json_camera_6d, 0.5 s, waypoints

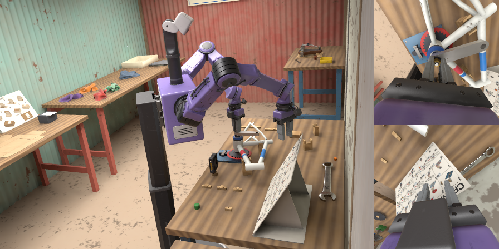R 433 47 1558, 13 93 36, 83 -30 48, 39. L 276 26 1962, 13 93 35, 60 21 -77, 16. Base. Camera 933, -13 -93 -35
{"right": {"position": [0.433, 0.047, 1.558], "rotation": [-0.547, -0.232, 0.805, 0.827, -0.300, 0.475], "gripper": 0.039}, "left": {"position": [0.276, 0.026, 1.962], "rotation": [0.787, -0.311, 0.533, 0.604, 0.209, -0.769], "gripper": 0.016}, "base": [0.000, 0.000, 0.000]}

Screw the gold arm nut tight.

{"right": {"position": [0.433, 0.047, 1.558], "rotation": [-0.546, -0.231, 0.805, 0.827, -0.300, 0.475], "gripper": 0.039}, "left": {"position": [0.277, 0.026, 1.963], "rotation": [0.833, 0.095, -0.545, -0.539, 0.364, -0.760], "gripper": 0.000}, "base": [0.000, 0.000, 0.000]}
